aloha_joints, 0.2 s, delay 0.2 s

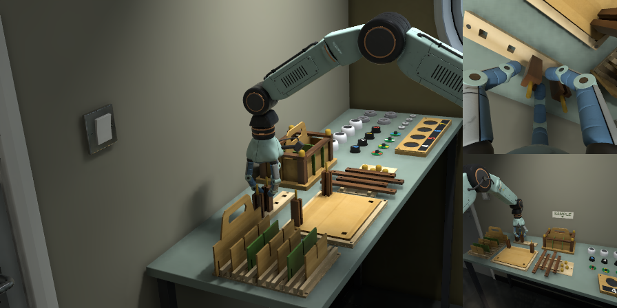R joints 3 46 69 0 57 -87, 607 -28 80, 0 0 -100, 11 99 0, 32, tips 0 -37 146, 15 9 146, -15 8 147. Torso joints 272. Base. Camera 14 1422 772, 40 -85 -35, -91 -40 -8
[0.045, 0.796, 1.209, 0.006, 0.997, -1.511, 0.22, 0.000, -0.037, 0.146, 0.015, 0.009, 0.146, -0.015, 0.008, 0.147, 0.272, 0.000, 0.000, 0.000]

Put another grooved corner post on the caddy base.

[0.045, 0.796, 1.210, 0.006, 0.997, -1.511, 0.15, 0.000, -0.033, 0.146, 0.011, 0.007, 0.146, -0.010, 0.005, 0.147, 0.272, 0.000, 0.000, 0.000]
